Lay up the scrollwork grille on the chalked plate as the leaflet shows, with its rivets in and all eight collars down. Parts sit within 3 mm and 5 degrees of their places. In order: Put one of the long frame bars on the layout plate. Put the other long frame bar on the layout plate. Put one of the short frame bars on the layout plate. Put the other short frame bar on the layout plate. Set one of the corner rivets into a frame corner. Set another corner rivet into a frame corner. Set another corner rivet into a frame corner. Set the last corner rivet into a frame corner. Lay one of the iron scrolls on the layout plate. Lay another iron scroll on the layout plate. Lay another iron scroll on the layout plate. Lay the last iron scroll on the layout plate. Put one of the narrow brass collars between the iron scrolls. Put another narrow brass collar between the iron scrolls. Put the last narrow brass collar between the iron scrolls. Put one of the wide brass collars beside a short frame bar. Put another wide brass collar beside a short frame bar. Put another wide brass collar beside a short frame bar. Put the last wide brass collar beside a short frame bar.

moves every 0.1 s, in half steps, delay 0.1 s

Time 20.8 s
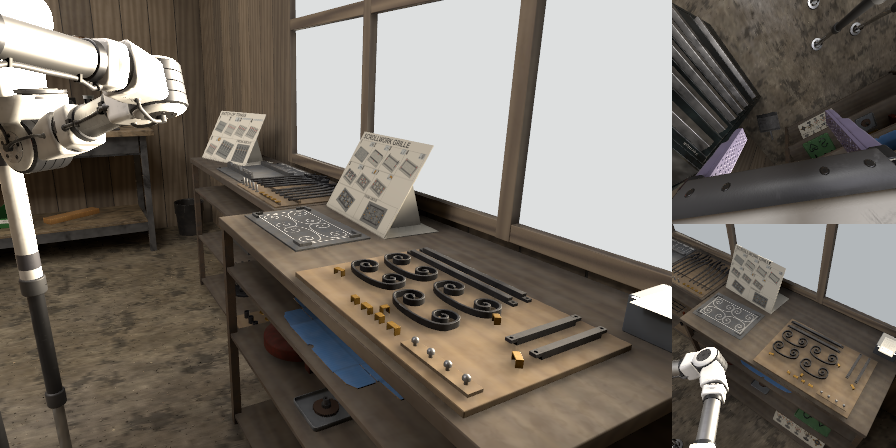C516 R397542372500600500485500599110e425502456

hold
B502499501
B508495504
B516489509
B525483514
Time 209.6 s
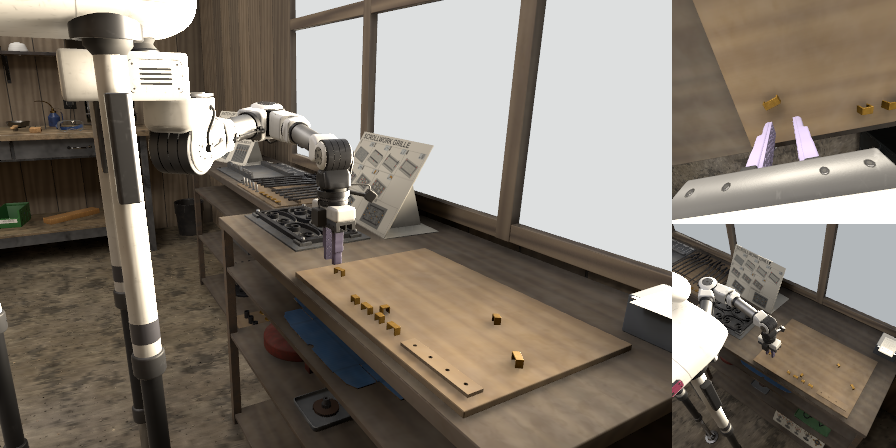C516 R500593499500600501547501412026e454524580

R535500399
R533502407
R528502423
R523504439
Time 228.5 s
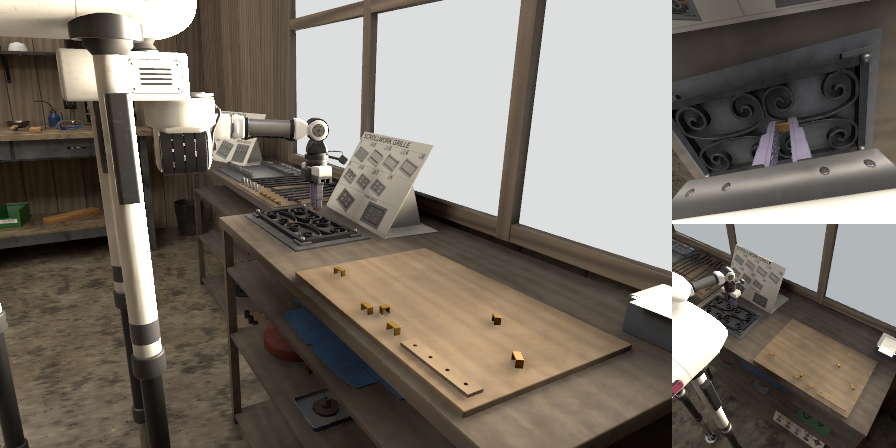C516 R487590610499600500548500412016e400529583

R497530524
R500520509
R500512500
hold
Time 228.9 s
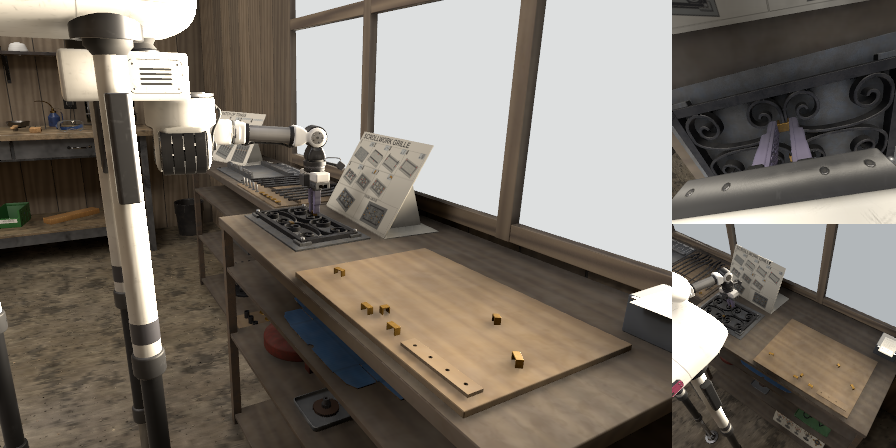C516 R486596617499600500548500412016e401532584

R500502500
hold
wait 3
R500506500500498500500
R500510500499498498500
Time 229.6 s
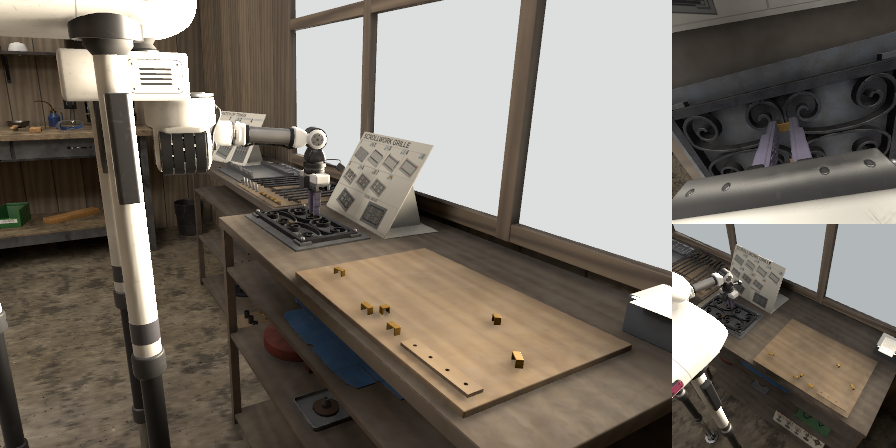C516 R486597617499600500548501412016e401532584

R500512500
R500508500
R500508500
R500510500
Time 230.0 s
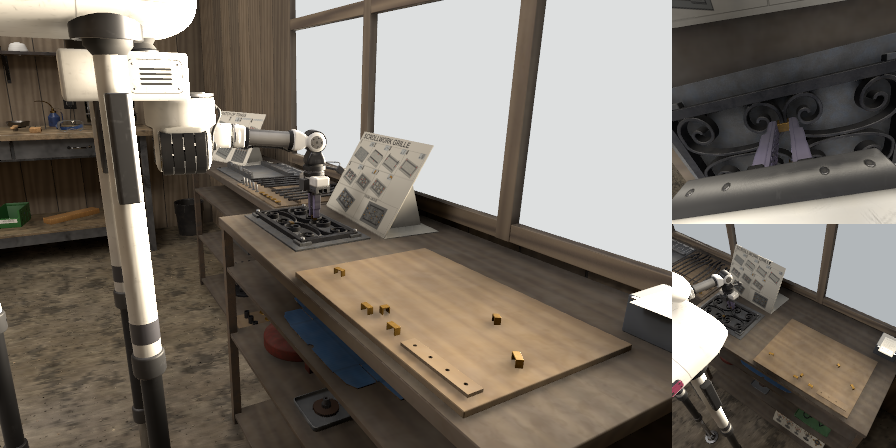C516 R486600617500600500549500413016e401533584

R500510500e500510500
R500506500e503512501
R500504500
hold
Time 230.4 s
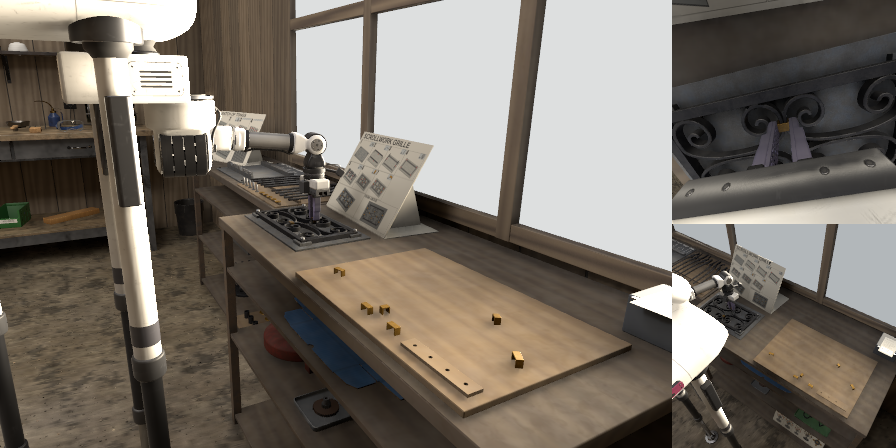C516 R486601617500600500549500413016e401535584

hold
hold
R500500500500500500510
R500500500500500500506
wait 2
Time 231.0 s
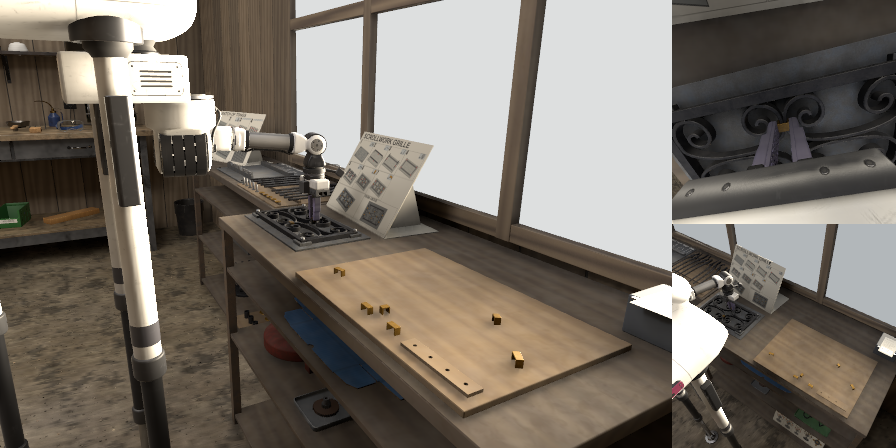C516 R486602617500600500549500413022e401536584

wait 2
R500498500
R500496500
R500496500
hold
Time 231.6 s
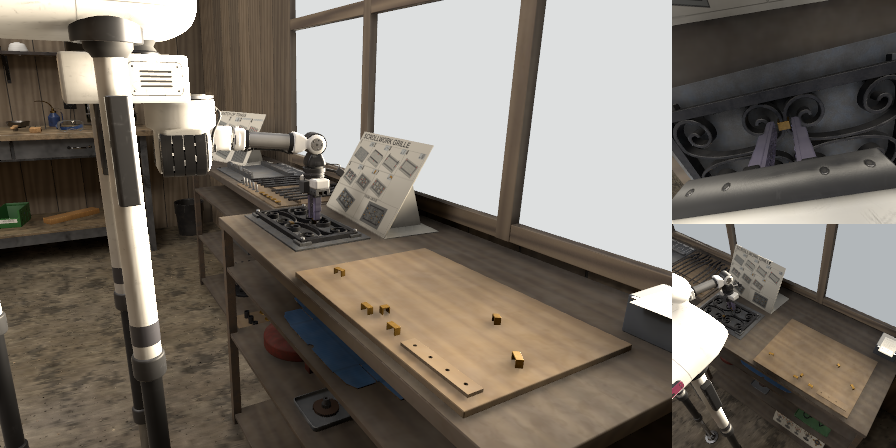C516 R486601617500600500549500413022e401535584

hold
R500488500500500500504
R503478496
R511468481
R520466460500502500500
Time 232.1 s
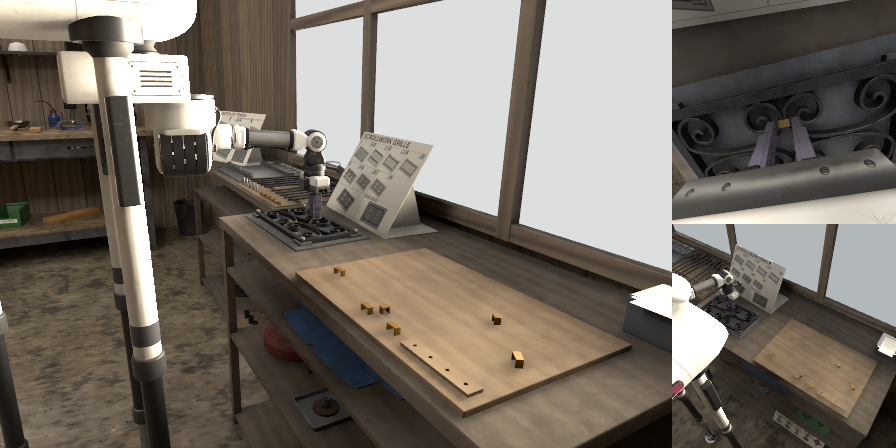C516 R486599617500600500549500413022e401534584

R534472435500506500500
R546484414500508500500
R551494402500510500500
R552500399500510500500
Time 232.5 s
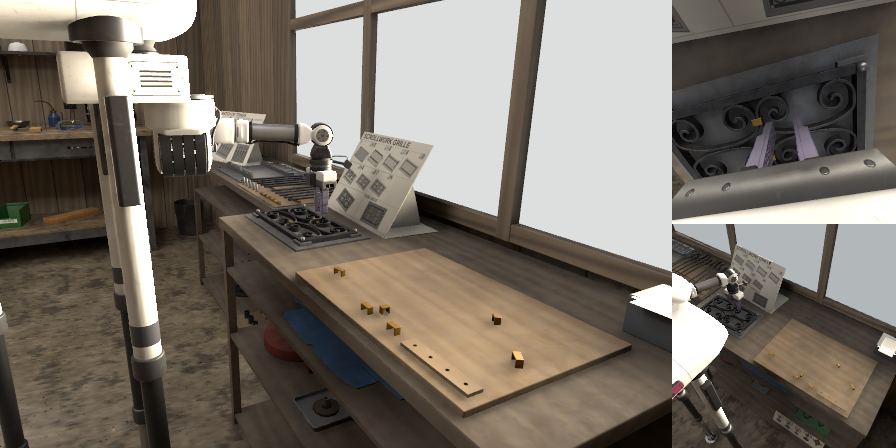C516 R492593604500600500546500411026e403531584

R552500399498512501500
R554500400498512501500
R554500400498510501500e557508506
R552502399500510500500
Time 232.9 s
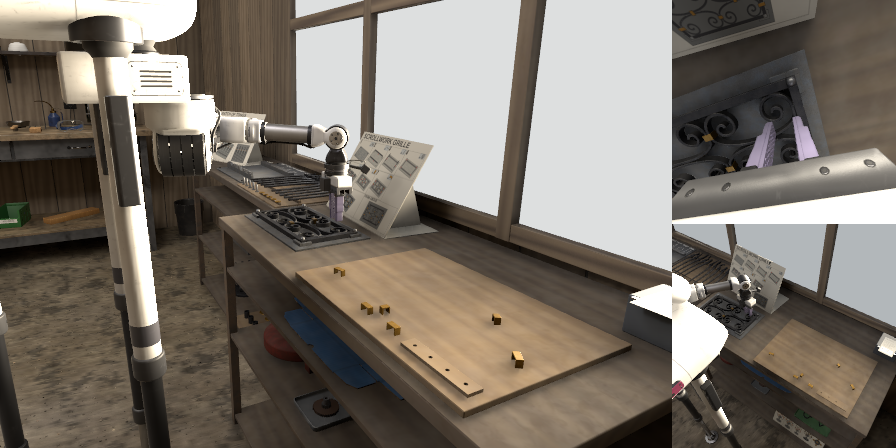C516 R503593583499600500538500408026e413530586

R552500399499512498500
R551500402500512500500
R553500401498510501500
R552500399500510500500
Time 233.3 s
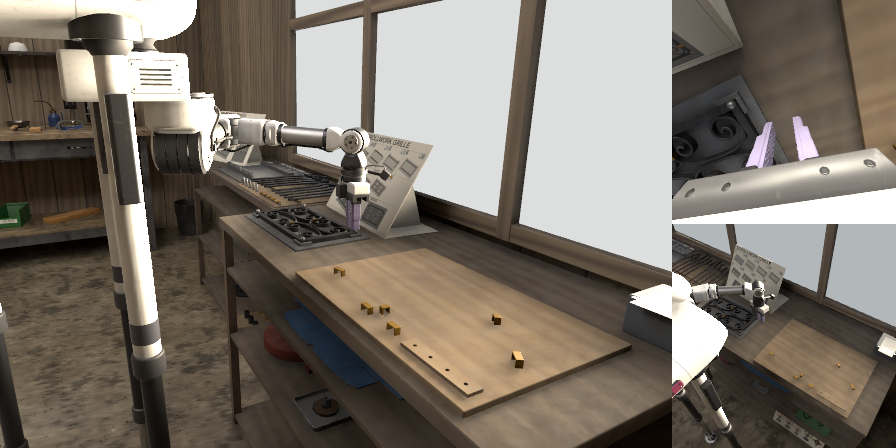C516 R514593562500600500531501405026e427531586

R552500399499510498500
R553500401500512500500
R553500401500512500500
R553500401500510500500e593508470
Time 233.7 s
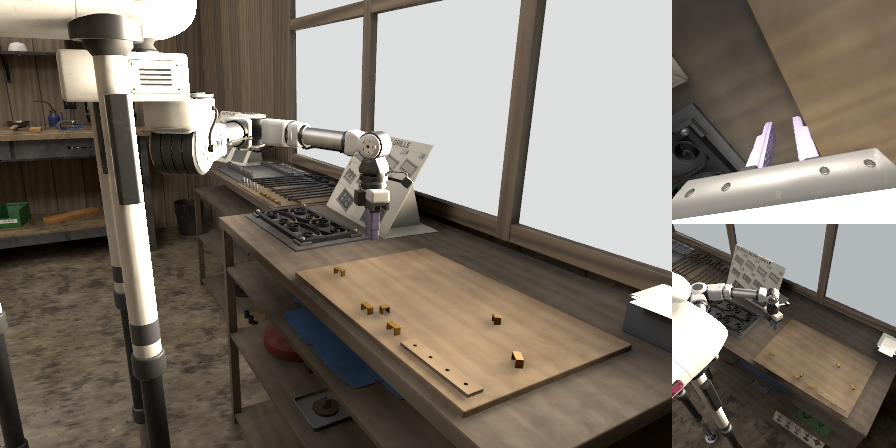C516 R525593541499600500523501403026e445531583

R553500401499510498500
R553500401499510498500
R553500401500512500500
R553500401500512500500
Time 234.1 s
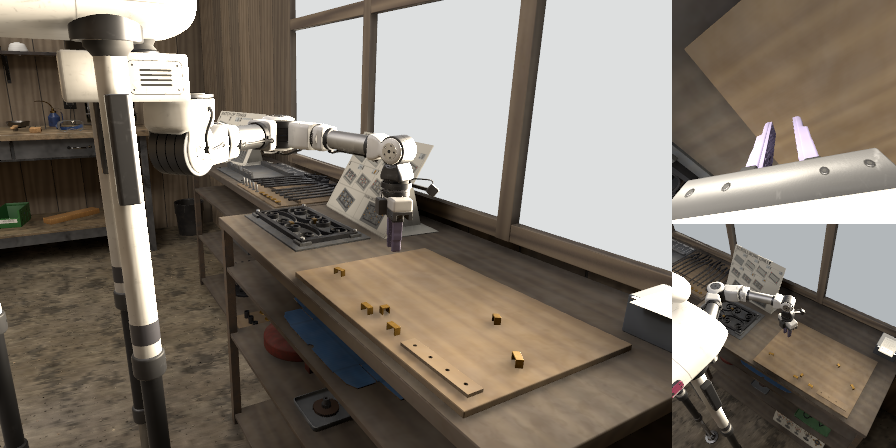C516 R536593520500600501516501401026e465531576

R553502401500510500500
R551502402500510500500
R551500402500512500500
R553500401499512498500
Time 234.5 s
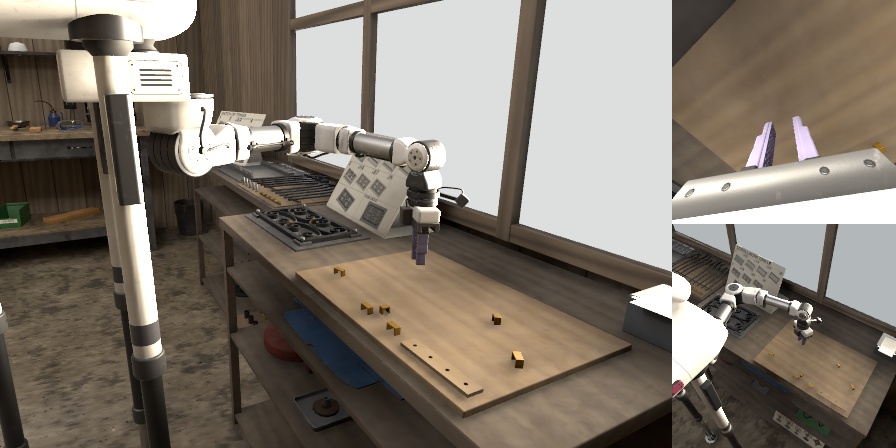C516 R547593499499600501508501400026e483531563

R553500401499510498500
R553500401499510498500
R553500401499510498500
R553500401500510500500
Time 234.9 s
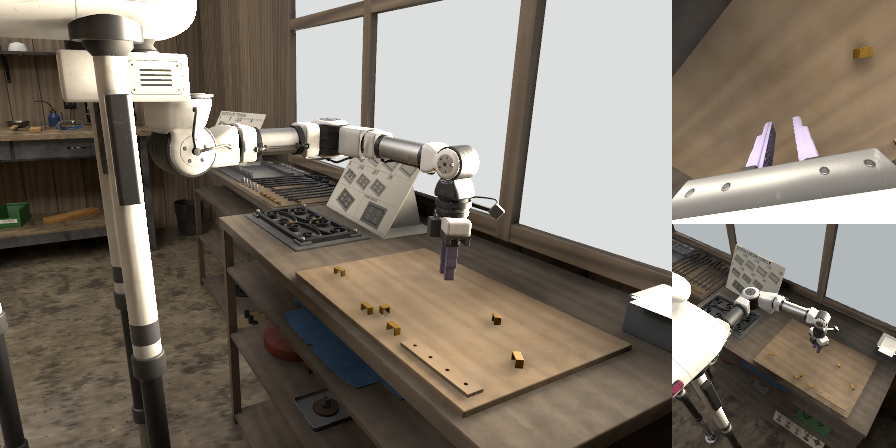C516 R558593478499600501500501400026e498531546

R549500407500510500500
R546502415499510498500
R539502431
R530504444501504497500
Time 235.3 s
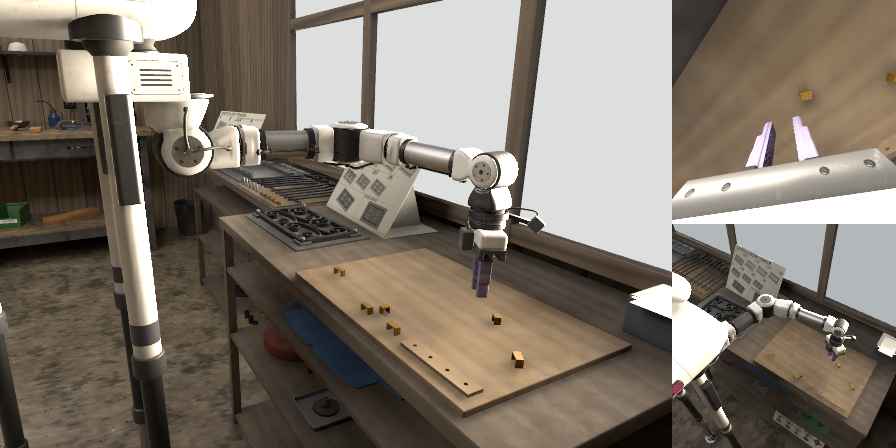C516 R569593458499600500492500400026e508532525

R518506466
R508508485
R503506496
hold
